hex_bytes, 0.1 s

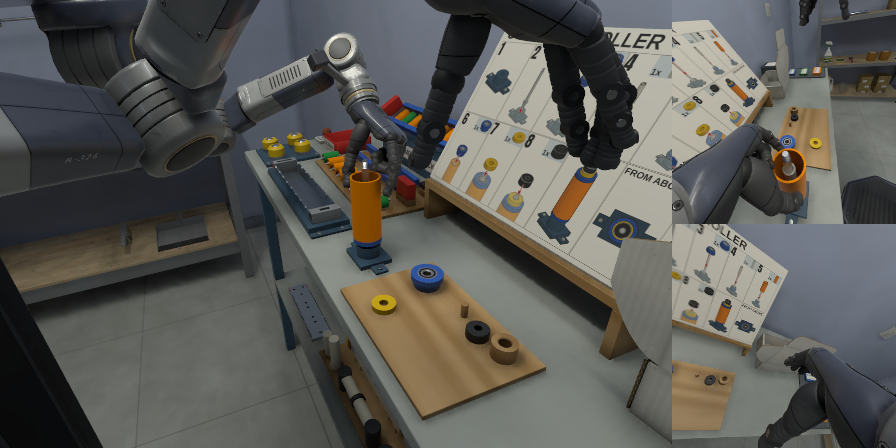R 115 105 292, 0 100 0, 100 0 -1, 96, tips 15 -12 123, 21 106 124, 4 106 125, -13 107 122, -28 104 102. L 34 270 627, -28 88 -38, -79 1 61, 41, tips 15 -8 124, 15 -84 125, 6 -44 72, -10 -40 65, -21 -39 58. Base. Camera 412, -3 48 88, 100 7 0

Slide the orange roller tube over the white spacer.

8008008008008008000008008008008008008008008008008008008008008008007F38007FD80080080093C800800800800800800800800800800800800800800800800800800
